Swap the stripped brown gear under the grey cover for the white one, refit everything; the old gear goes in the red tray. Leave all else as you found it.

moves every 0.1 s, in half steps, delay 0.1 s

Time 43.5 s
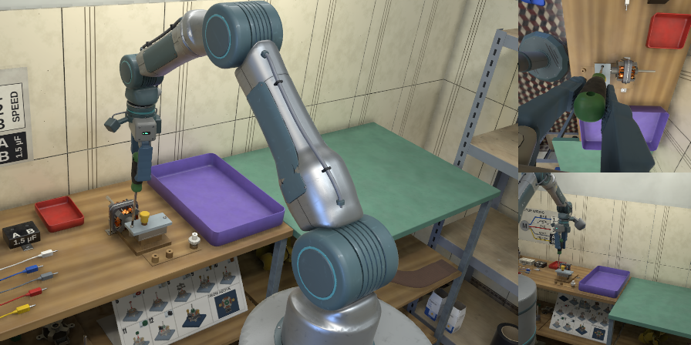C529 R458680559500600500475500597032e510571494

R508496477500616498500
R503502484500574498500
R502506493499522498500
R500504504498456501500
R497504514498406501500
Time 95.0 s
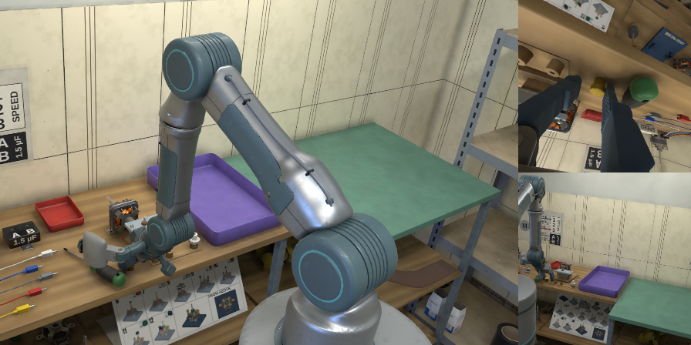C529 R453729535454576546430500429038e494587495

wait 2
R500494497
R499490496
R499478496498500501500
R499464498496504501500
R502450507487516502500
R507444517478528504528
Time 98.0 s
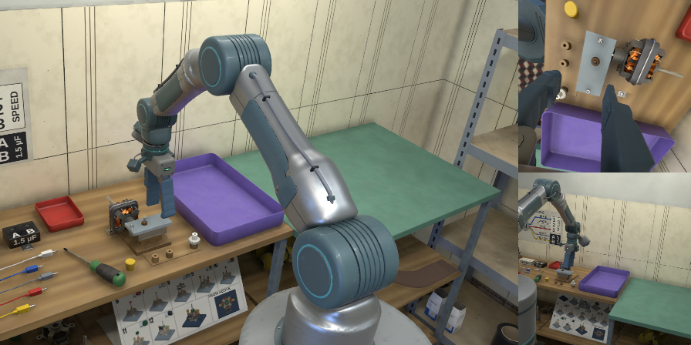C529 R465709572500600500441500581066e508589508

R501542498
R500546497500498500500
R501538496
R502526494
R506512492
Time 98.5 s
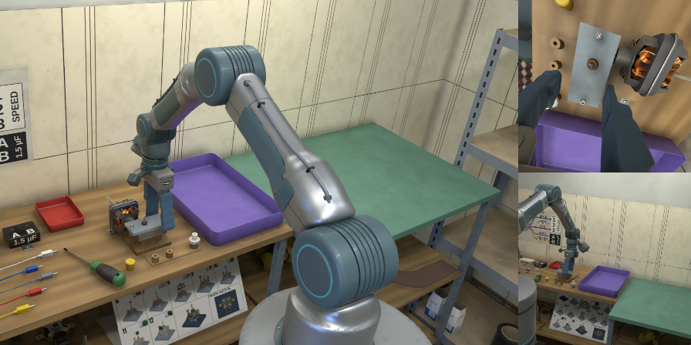C529 R465720572500600500440500580066e507595510

R507504490
hold
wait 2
R501496496500500500460
R501496496500500500460
R501496496500500500460
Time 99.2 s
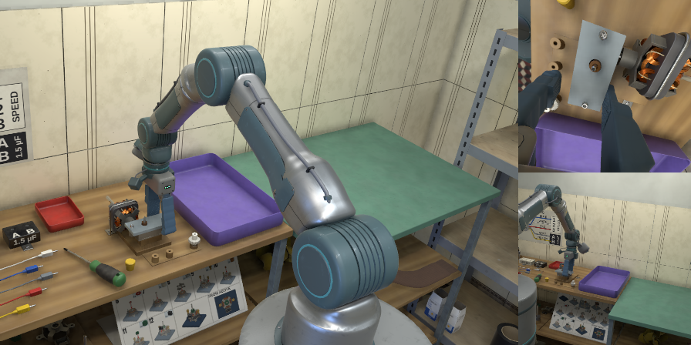C529 R466721571500600500440500580066e507595510

hold
R501496496500500500460
R501496496500500500490
R501496496500500500490
R501496496500500500490
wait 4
R500494497
R500490497
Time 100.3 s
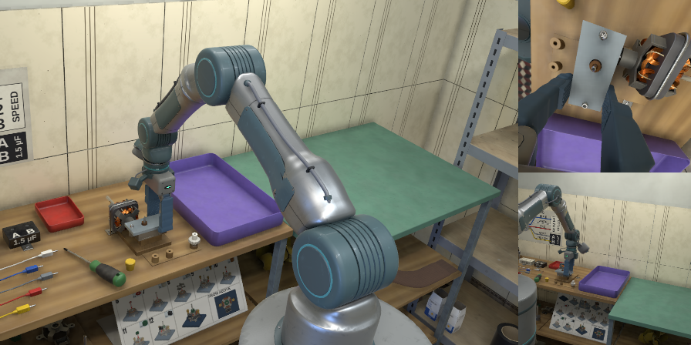C529 R466721571500600500440500580049e507595510

R501486498
R501486498
R501488498
hold
hold
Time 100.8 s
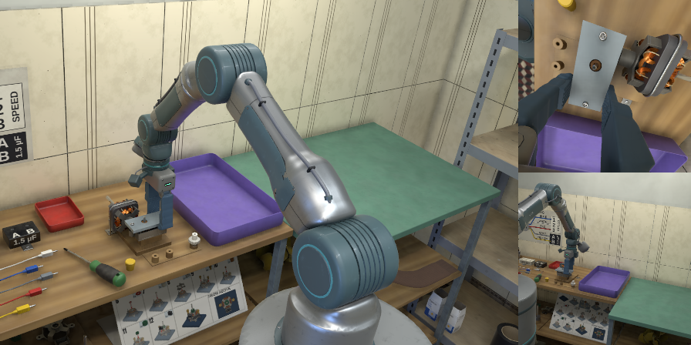C529 R466719571500600500440500580049e507594510

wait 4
R500490497
R501482496
R502470494
R507462490
R519466475
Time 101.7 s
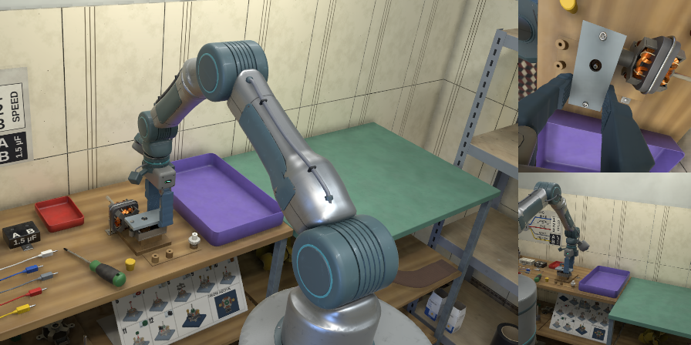C529 R466716571500600500440500580049e508592509

R531478459
R539500445
R542520441498498499500
R536544449
R525558464
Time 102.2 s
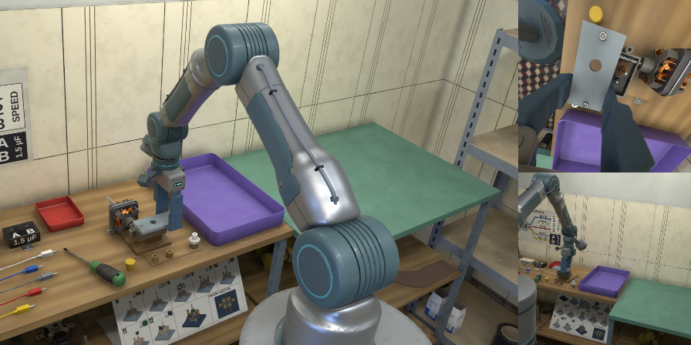C529 R474714561500600500440500580049e511582505

R516560477
R510552487
R505536494
R502524497
R500514497
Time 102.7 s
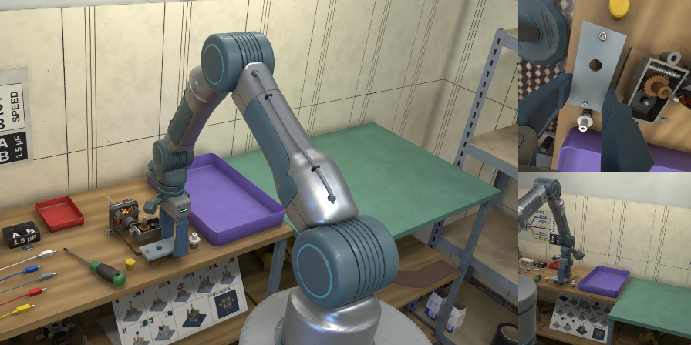C529 R478728556500600499439501580049e509588508

R500508497
R500502497
hold
hold
R501498498500500500513
hold
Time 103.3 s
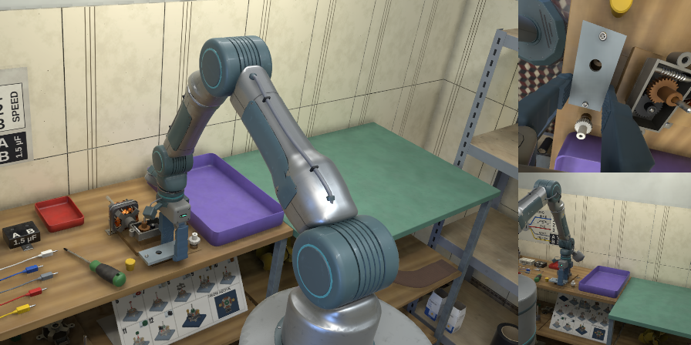C529 R478731556500600500439500580049e509590509

hold
hold
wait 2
R500494497
R498490499502500501500
R497478500504498501500
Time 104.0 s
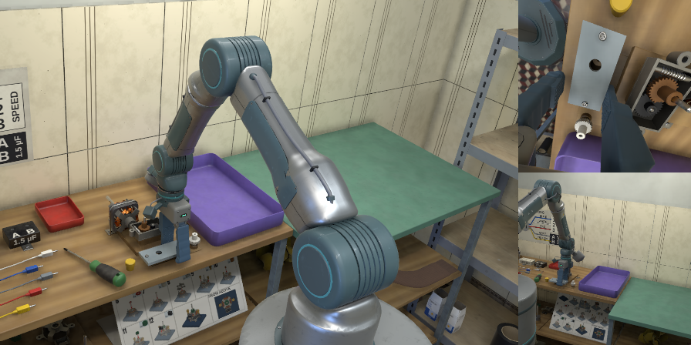C529 R478730556500600500439500580062e509590509

R496464502506492502500
R492450501514480508500
R486440502525466514468
R482438501539450518500
R479442501548442517500
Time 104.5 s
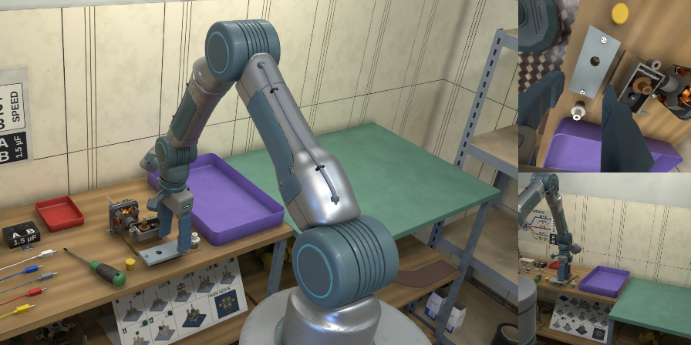C529 R475720557492599513427485567059e511581504

R480458500543448513500
R484472501534462509500
R489482502529470505500
R490482500529472504500
R486480500539466504500
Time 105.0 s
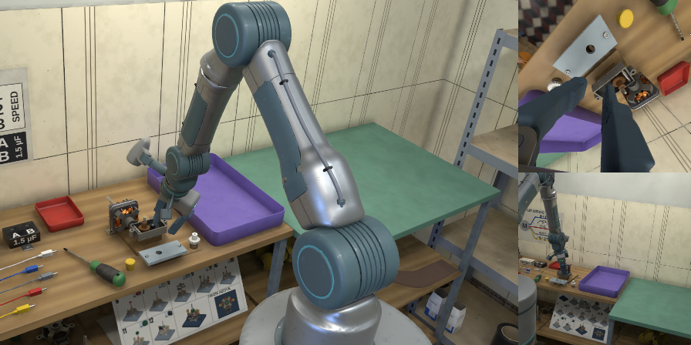C529 R471712558474588538411462525030e514571497

R478480500554456503500
R474482501564452499500
R472484502569454496500
R473486504571460494500
R474490501571464492500
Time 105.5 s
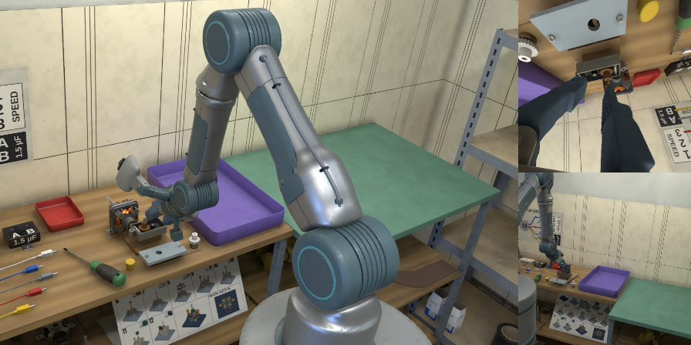C529 R465707559454562564411465470030e510574498

R476494499567470490500
R478496499562478491500
R482498498547484494500
R487500498533490496500
R493498499520494499500
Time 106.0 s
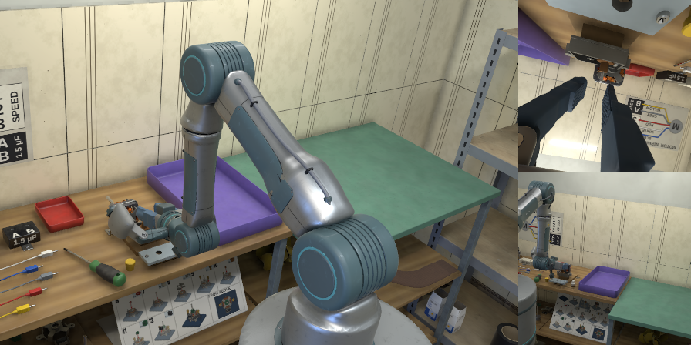C529 R459707559443530576419496441030e501592505

hold
hold
R501498498
hold
R499502502
R495510506
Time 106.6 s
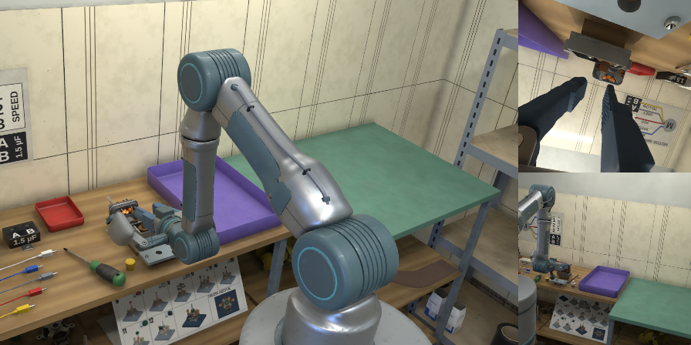C529 R459707559441525577420500439030e500596506

R491520511
R488528516500502500500
R488526516
R493518512
R502508507
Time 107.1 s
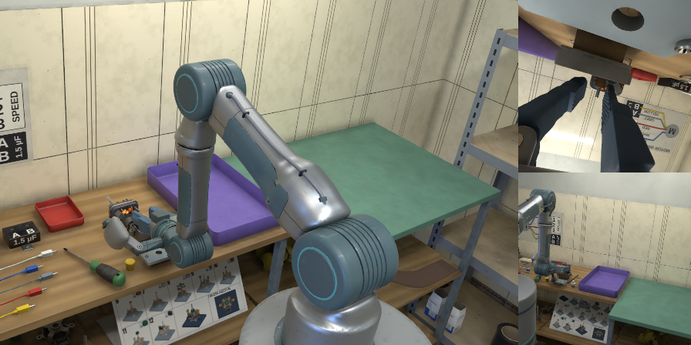C529 R456713563442525577420500440030e498602508

R505502504
R504498501
hold
hold
R500498497500500500470
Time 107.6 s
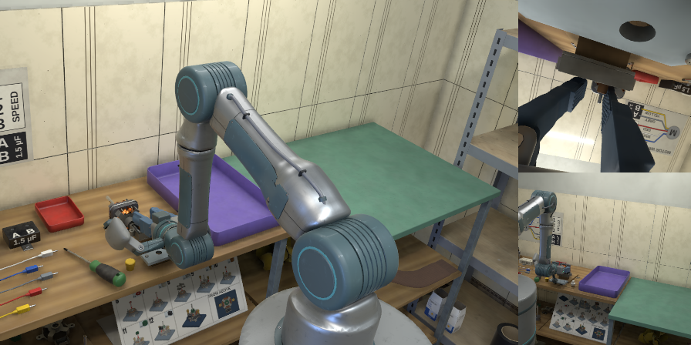C529 R457714564442525577420500440030e499604509

hold
hold
hold
hold
hold
